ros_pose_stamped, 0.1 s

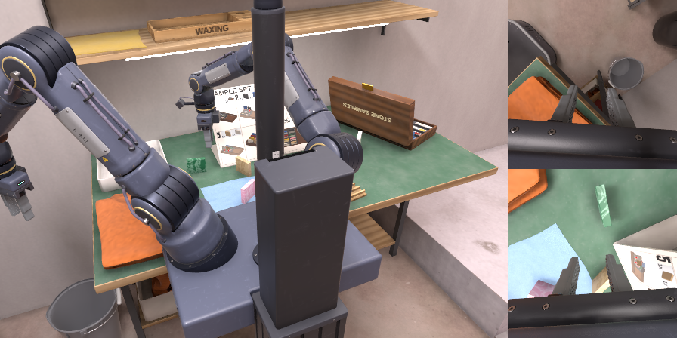R 573 -15 970, 0 0 -100, 92 -39 0, 36. L 301 542 1032, 0 1 -100, 71 71 1, 40. Base. Camera -592 239 1614, 79 -28 -55, -36 -93 -4
right_pose: {position: {x: 0.5728, y: -0.0146, z: 0.9703}, orientation: {x: 0.835, y: 0.551, z: -0.002, w: 0.000}}
right_gripper: {position: 0.0363}
left_pose: {position: {x: 0.3014, y: 0.5415, z: 1.0320}, orientation: {x: 0.384, y: 0.923, z: 0.003, w: 0.001}}
left_gripper: {position: 0.0400}
base: {forward: 0.0000, left: 0.0000, turn_left: 0.000}

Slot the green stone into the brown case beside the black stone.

right_pose: {position: {x: 0.6028, y: 0.0133, z: 0.9497}, orientation: {x: 0.806, y: 0.592, z: -0.001, w: -0.001}}
left_pose: {position: {x: 0.3012, y: 0.5415, z: 1.0320}, orientation: {x: 0.384, y: 0.923, z: 0.003, w: 0.000}}
